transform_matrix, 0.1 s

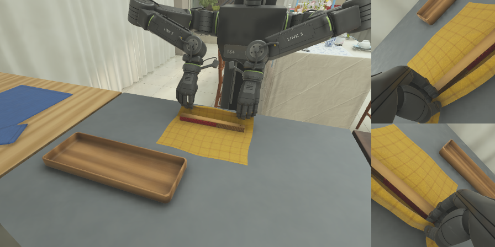R 470 -150 44, -16 1 -99, 99 -6 -16, 0, tips 14 37 102, 18 48 105, 3 45 103, -11 43 102, -23 45 92. L 480 33 44, -16 1 -99, -99 5 16, 0, tips 14 -39 102, 18 -49 105, 4 -47 104, -10 -45 102, -23 -46 92. Base. Camera 1111 38 403, -79 -26 -55, -31 95 0
right matrix: 0.058 0.986 -0.155 0.470 0.998 -0.058 0.007 -0.150 -0.002 -0.156 -0.988 0.044; gripper: 0.000; thumb: 0.014 0.037 0.102; index: 0.018 0.048 0.105; middle: 0.003 0.045 0.103; ring: -0.011 0.043 0.102; little: -0.023 0.045 0.092
left matrix: -0.052 -0.986 -0.156 0.480 -0.999 0.051 0.012 0.033 -0.004 0.157 -0.988 0.044; gripper: 0.000; thumb: 0.014 -0.039 0.102; index: 0.018 -0.049 0.105; middle: 0.004 -0.047 0.104; ring: -0.010 -0.045 0.102; little: -0.023 -0.046 0.092
base: 0.000 0.000 0.000

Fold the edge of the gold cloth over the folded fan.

right matrix: 0.057 0.984 -0.166 0.472 0.998 -0.057 0.006 -0.150 -0.004 -0.167 -0.986 0.047; thumb: 0.015 0.045 0.099; index: 0.017 0.040 0.103; middle: 0.003 0.043 0.103; ring: -0.011 0.042 0.102; little: -0.023 0.044 0.092
left matrix: -0.054 -0.984 -0.167 0.482 -0.999 0.053 0.010 0.033 -0.001 0.168 -0.986 0.047; thumb: 0.014 -0.046 0.099; index: 0.017 -0.043 0.103; middle: 0.004 -0.045 0.104; ring: -0.010 -0.044 0.102
